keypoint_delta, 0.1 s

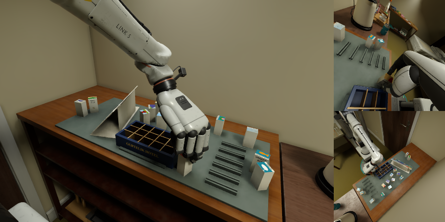R 75 354 417, 0 100 0, 70 0 -72, 15, tips 22 41 176, 22 92 178, 9 62 105, -14 57 93, -30 56 84. Base. Camera 436, 2 46 89, 100 -5 0

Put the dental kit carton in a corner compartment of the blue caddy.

R500500500503500497497500503t500504500i500496500m500500501r500500501l500500501 B500500500
